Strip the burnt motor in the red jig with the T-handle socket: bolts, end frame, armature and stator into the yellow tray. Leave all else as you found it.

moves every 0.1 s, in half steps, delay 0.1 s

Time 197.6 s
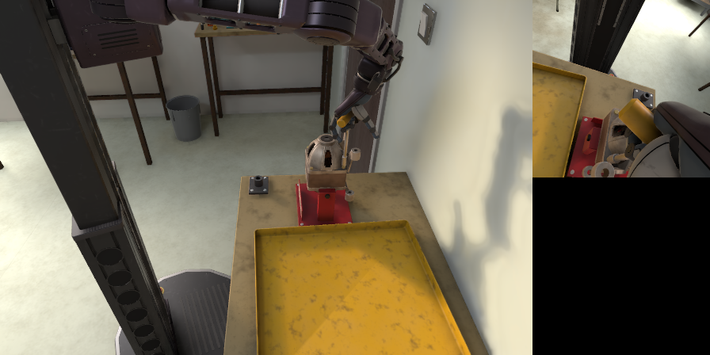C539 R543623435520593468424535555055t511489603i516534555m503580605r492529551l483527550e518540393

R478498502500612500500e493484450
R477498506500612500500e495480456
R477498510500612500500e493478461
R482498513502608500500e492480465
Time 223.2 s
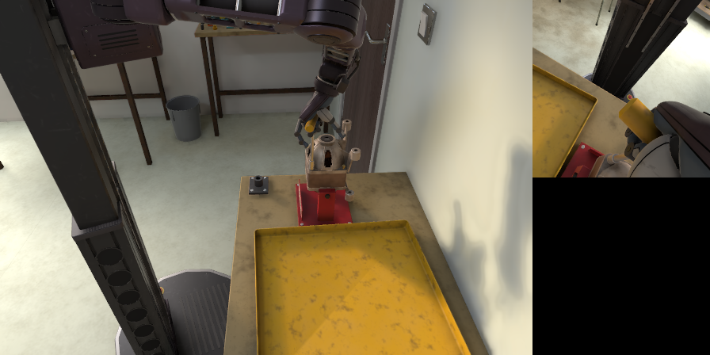C539 R526625438536593489407535491055t511489603i517535555m503580605r492530551l484528550e518539395

R504498522500384500500e503490538
R498498523500384500500e503486528
R494498521500386500500e502486524
R489498520500384500500e501488518
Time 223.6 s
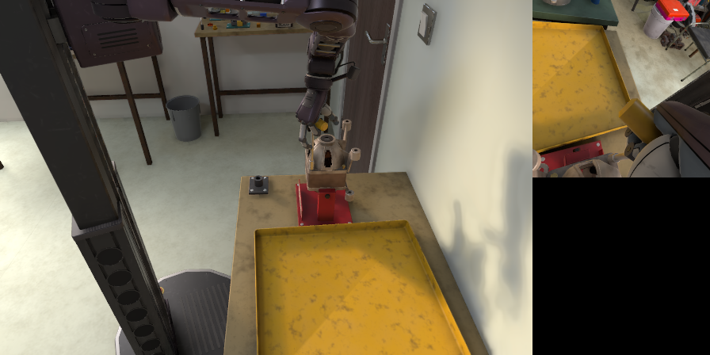C539 R526625443532593520446535424055t511489603i517535555m503580605r492530551l484528550e519537402

R487496518500386500500e502478510
R482500515500392500500
R484498513498404500500
R485496509498424500500e500480502
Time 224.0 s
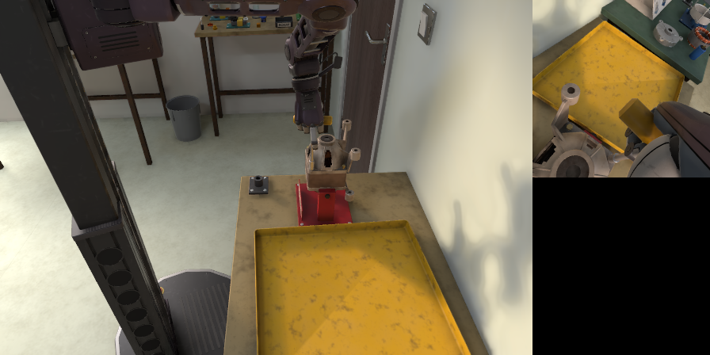C539 R523624447509593537517535408055t511489603i517535555m503580605r492530551l484528550e519533404

R487498504500448500500
R492496503500474500500
R496494501500492500500e498462533
R498492500
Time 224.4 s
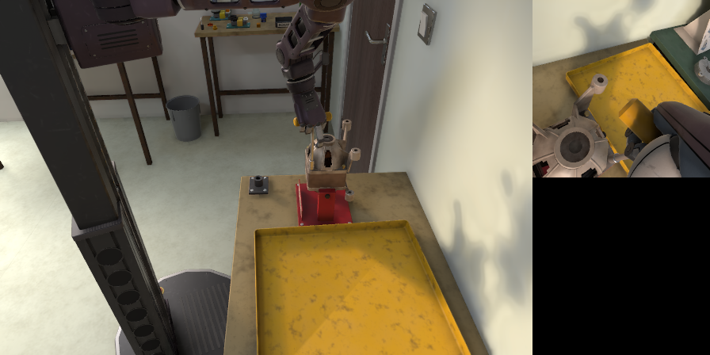C539 R521624447499593538539535415055t511489603i517535555m503580605r492530551l484528550e519527407

R498490502
R498492500
hold
hold
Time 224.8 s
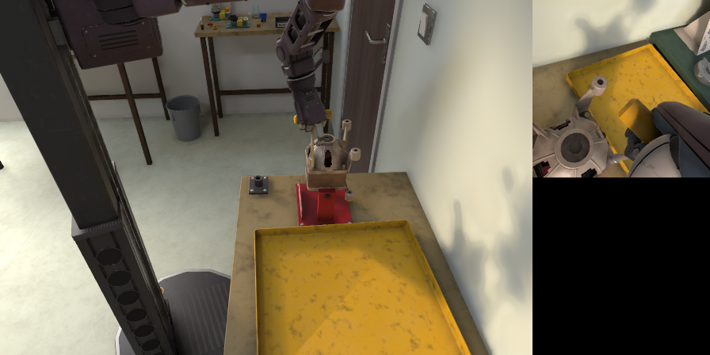C539 R521623447499593538539535415055t511489603i517535555m503580605r492530551l484528550e519525408

R496498503
hold
hold
R500498500500512500500e501510494
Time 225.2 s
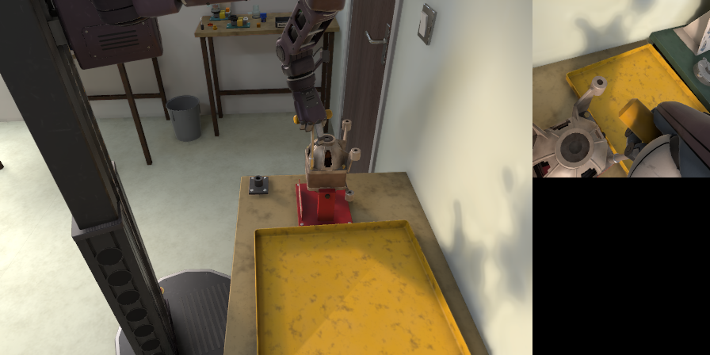C539 R521623448499593538538535415055t511489603i517535555m503580605r492530551l484528550e519525408

R502498498500528500500e502524486
R507500495500554500500
R511500494500578500500
R511498492500596500500
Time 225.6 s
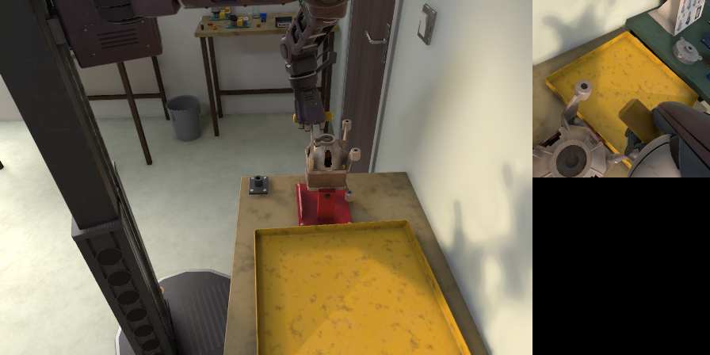C539 R524623446513593536504535407055t511489603i517535555m503580605r492530551l484528550e519530406

R510498488500606500500
R507498483500610500500
R503498481500612498500e499514484
R499498480500612498500e499510480
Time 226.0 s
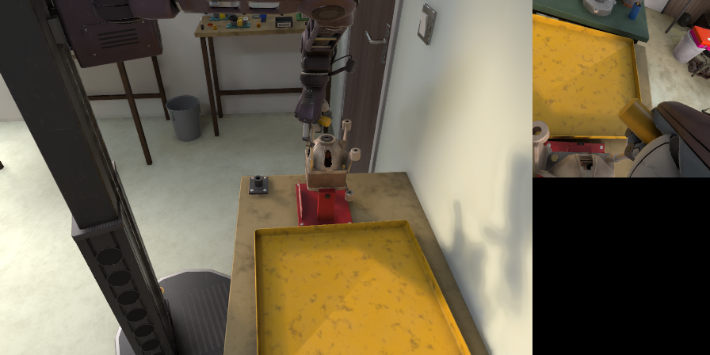C539 R527623442535592515435535432055t511489603i517535555m503580605r492530551l484528550e519534403

R495500481500612500500e499510470
R491500483500610500500e497510460
R487498484500610500500e496506456
R485498486500612500500e493500450
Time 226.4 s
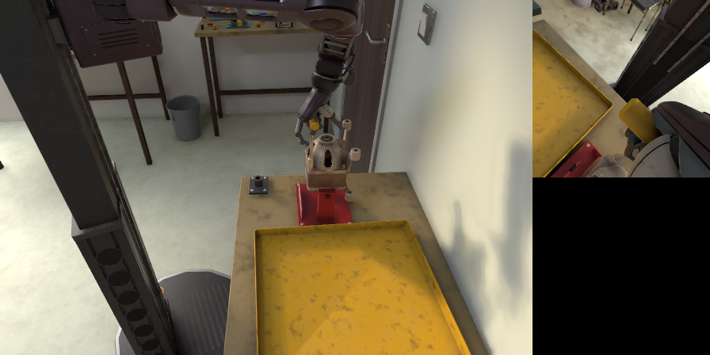C539 R525623437535592484407536502055t511489603i517535555m503580605r492530551l484528550e519536395

R482498487500612500500e493498450
R478498492500610500500
R475498496500612498500e485508438
R476498502500612498500e487502445
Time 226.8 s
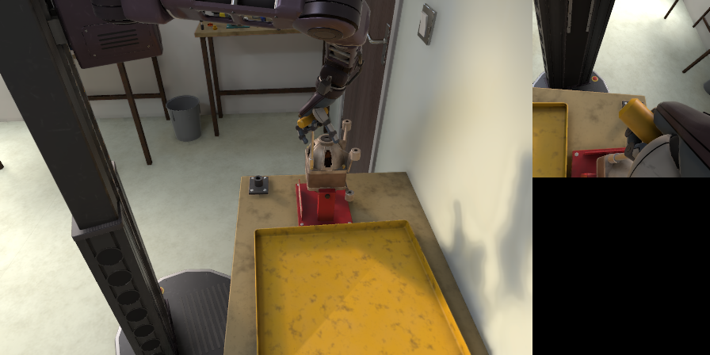C539 R521623434512592463439536570055t511489603i517535555m503580605r492530551l484528550e517536384

R477500506502612500500e485500450
R479498510502612500500e484506452
R480498514500612500500e479522451
R483500517500614500500
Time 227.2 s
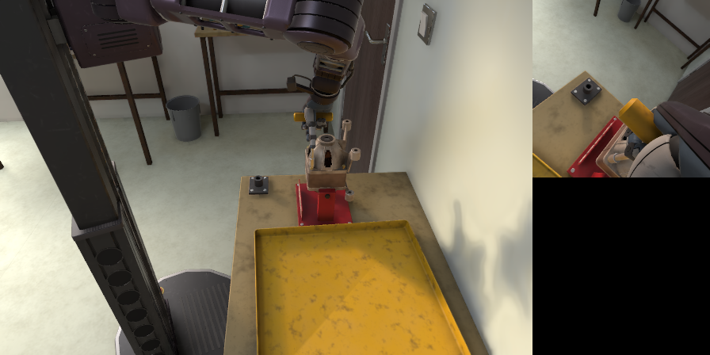C539 R516623436482592466510536593055t511489603i517535555m503580605r492530551l484528550e513538374

R487500518502614500500
R491498520502614500500
R496498523500614500500
R500498522500614498500
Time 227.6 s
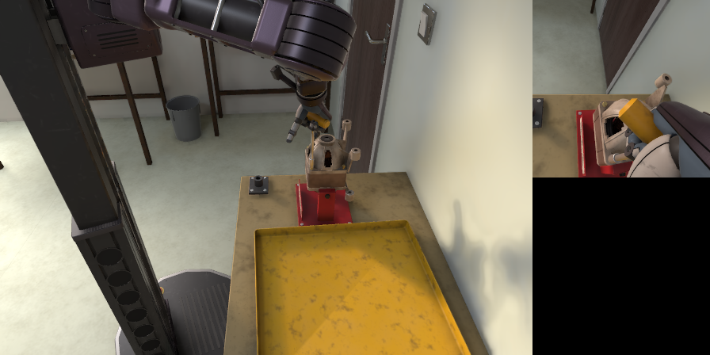C539 R513623441463592490575536556055t511489603i517535555m503580605r492530551l484528550e510545370

R504500524500614498500e504528522
R508500521502614498500e508524533
R511500518502612500500e514512546
R513500514500614500500e525486561
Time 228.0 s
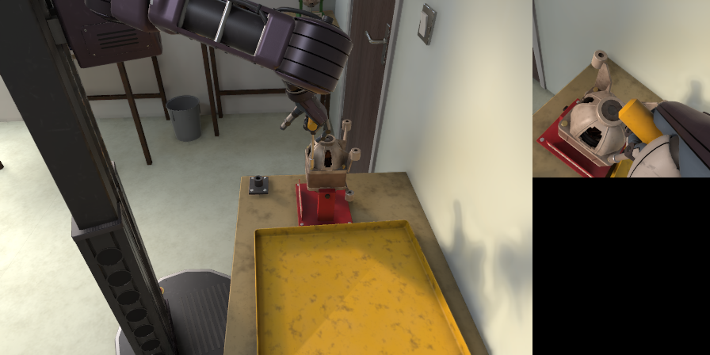C539 R515623446468592521592536482055t511489603i517535555m503580605r492530551l484528550e512550377

R516498511500612500500e531462574
R517498507500604498500e527458573
R517498503500590498500e515478550
R512498500500560500500e501508518
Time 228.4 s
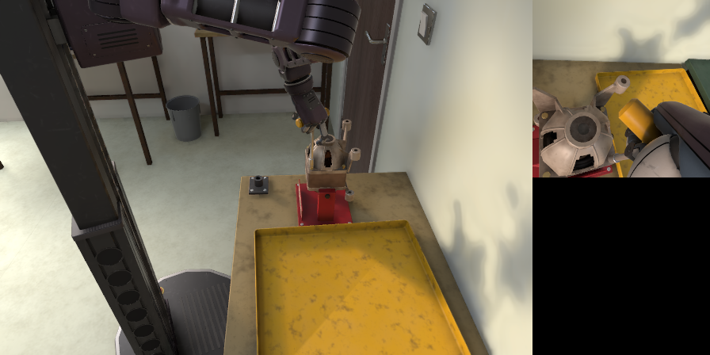C539 R520623448492592537555535424055t511489603i517535555m503580605r492530551l484528550e517544391

R504498499500528500500e496518503
hold
hold
hold
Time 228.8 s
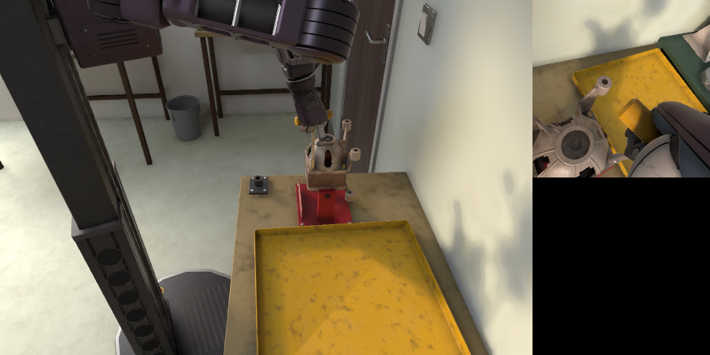C539 R521623447496592538545535418055t511489603i517535555m503580605r492530551l484528550e517546391

hold
R496498501500496500500
R494498501500486500500e502488502
R492498501498470500500e506472501
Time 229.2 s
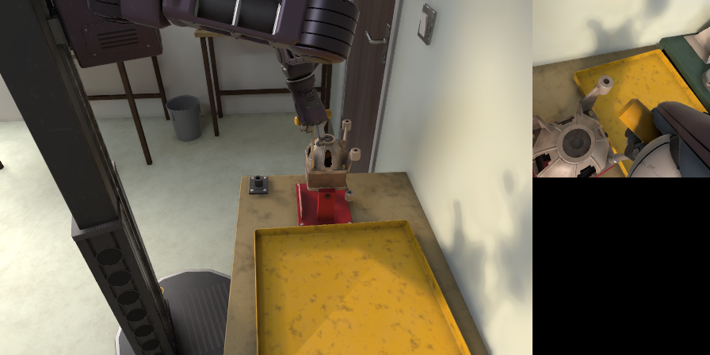C539 R521623447495592538549535420055t511489603i517535555m503580605r492530551l484528550e517545391

R488498500498442500500e505468493
R484498501500416502500e499478472
R481498497500406502500
R483498493500410500500
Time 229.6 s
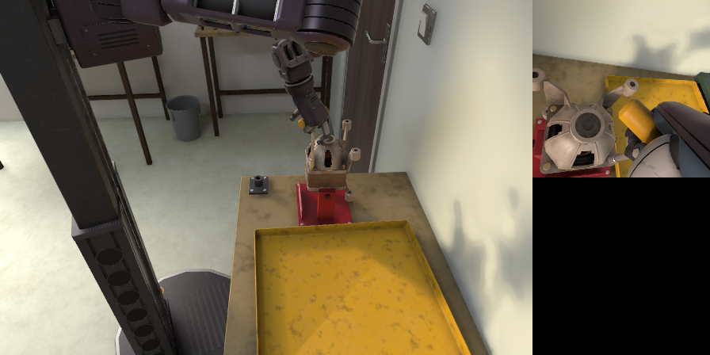C539 R517623447475592529583536457055t511489603i517535555m503580605r492530551l484528550e517540387

R486498492500430500500
R489498496500454500500
R494498501500478500500
hold
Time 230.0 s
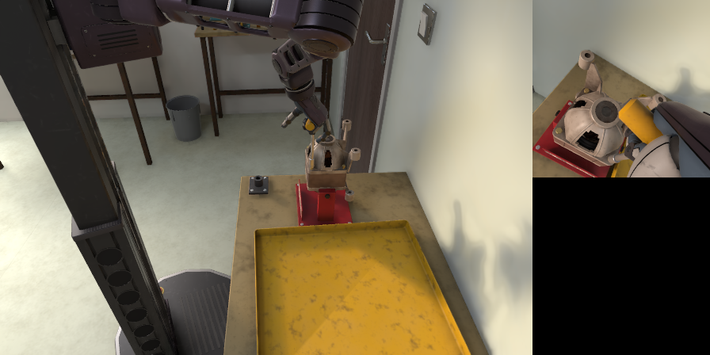C539 R515623445466592518593536491055t511489603i517535555m503580605r492530551l484528550e516538383

hold
hold
R500500498
hold
R498502500
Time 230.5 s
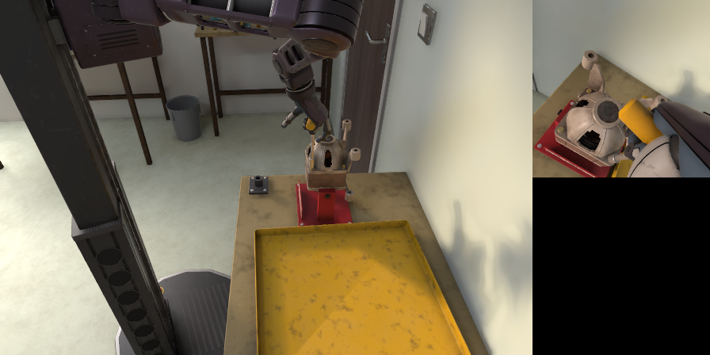C539 R515623445466592518593536491055t511489603i517535555m503580605r492530551l484528550e516538383

hold
R498504502
R498506502
hold
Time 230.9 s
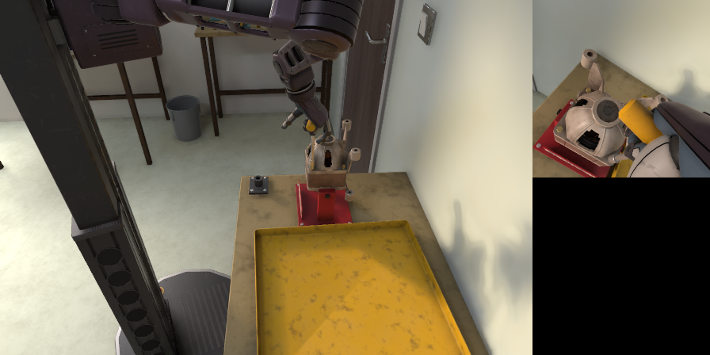C539 R515624445466592518593536490055t511489603i517535555m503580605r492530551l484528550e516539383

hold
hold
R496500499500486498500
R493500497500468498500e494502479
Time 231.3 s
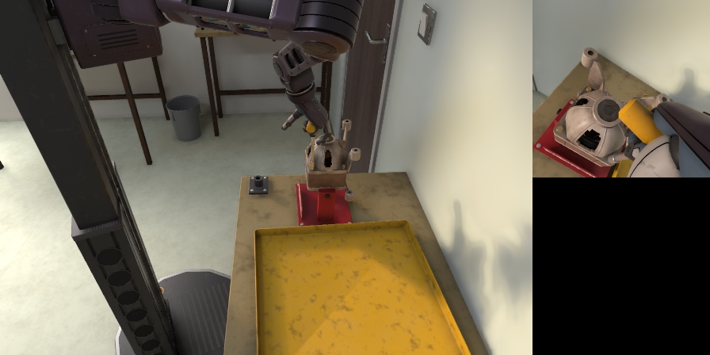C539 R515625445466592517593536494055t511489603i517535555m503580605r492530551l484528550e516539383

R492498491500442500500e490500467
R492498487500418502500e488500464
R493498483500400500500e494480475
R495498483500392500500e504458501
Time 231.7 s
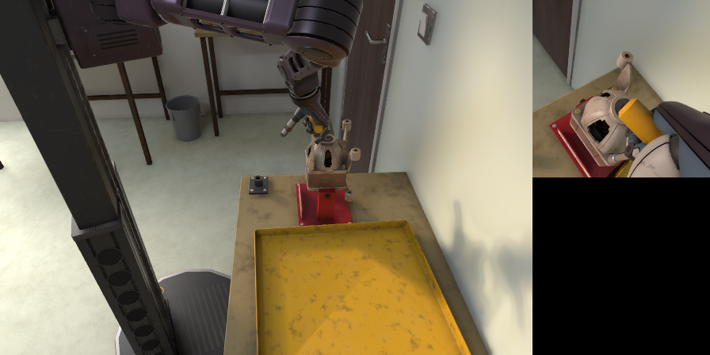C539 R514625441462592496582536544055t511489603i517535555m503580605r492530551l484528550e514538377

R499498484500394500500
R502498487500402500500
R506496487500408498500
R508498488500416498500e503504504
